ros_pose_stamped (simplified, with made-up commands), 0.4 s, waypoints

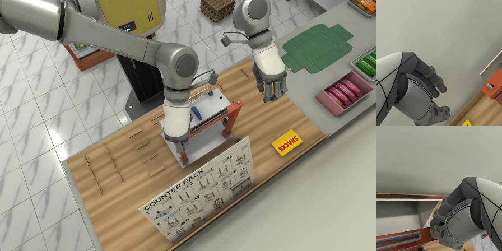R 654 -108 1132, 1 0 -100, 77 -63 1, 1, tips 17 40 133, 23 50 132, 11 65 135, -11 46 60. L 674 183 1151, 29 8 -95, -94 23 -27, 24, tips 15 -30 134, 25 -70 135, 7 -70 136, -12 -71 132. Base. Camera 832 -191 1701, -33 19 -92, 54 84 -2
right_pose: {position: {x: 0.6542, y: -0.1079, z: 1.1324}, orientation: {x: 0.903, y: 0.429, z: 0.005, w: 0.005}}
right_gripper: {position: 0.0011}
right_thumb: {thumb_x: 0.0170, thumb_y: 0.0402, thumb_z: 0.1326}
right_index: {index_x: 0.0228, index_y: 0.0499, index_z: 0.1318}
right_middle: {middle_x: 0.0106, middle_y: 0.0651, middle_z: 0.1346}
right_ring: {ring_x: -0.0108, ring_y: 0.0463, ring_z: 0.0602}
left_pose: {position: {x: 0.6745, y: 0.1832, z: 1.1511}, orientation: {x: -0.619, y: 0.770, z: -0.060, w: 0.143}}
left_gripper: {position: 0.0240}
left_thumb: {thumb_x: 0.0152, thumb_y: -0.0302, thumb_z: 0.1339}
left_index: {index_x: 0.0250, index_y: -0.0703, index_z: 0.1355}
left_middle: {middle_x: 0.0068, middle_y: -0.0704, middle_z: 0.1355}
left_ring: {ring_x: -0.0116, ring_y: -0.0711, ring_z: 0.1317}
base: {forward: 0.0000, left: 0.0000, turn_left: 0.000}

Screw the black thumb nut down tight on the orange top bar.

right_pose: {position: {x: 0.6514, y: -0.1090, z: 1.1323}, orientation: {x: 0.903, y: 0.429, z: 0.004, w: 0.005}}
right_gripper: {position: 0.0000}
right_thumb: {thumb_x: 0.0230, thumb_y: 0.0672, thumb_z: 0.1205}
right_index: {index_x: 0.0217, index_y: 0.0428, index_z: 0.1283}
right_middle: {middle_x: 0.0056, middle_y: 0.0481, middle_z: 0.1276}
right_ring: {ring_x: -0.0108, ring_y: 0.0459, ring_z: 0.0603}
left_pose: {position: {x: 0.6736, y: 0.1828, z: 1.1517}, orientation: {x: -0.619, y: 0.770, z: -0.060, w: 0.144}}
left_thumb: {thumb_x: 0.0156, thumb_y: -0.0302, thumb_z: 0.1339}
left_index: {index_x: 0.0252, index_y: -0.0701, index_z: 0.1358}
left_middle: {middle_x: 0.0068, middle_y: -0.0706, middle_z: 0.1356}
